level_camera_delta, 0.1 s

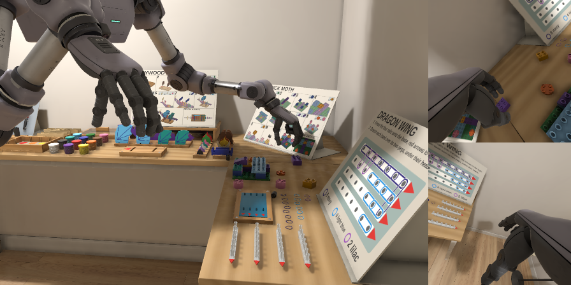R -144 107 549, 0 100 0, 88 0 -48, 96, tips 15 -12 123, 26 105 124, 5 106 125, -16 106 122, -40 102 103. L 270 325 1276, 1 100 -5, -91 3 42, 41, tips 15 -18 125, 23 -75 126, 5 -74 126, -11 -40 66, -27 -38 59. Base. Camera 414, 0 25 97, 100 1 0

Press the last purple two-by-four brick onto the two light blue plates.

R500500500t500500500i500500500m500500500r500500500 L524505513503480501501t500500501i500500500m500500500r500499499l500500500 B500500500
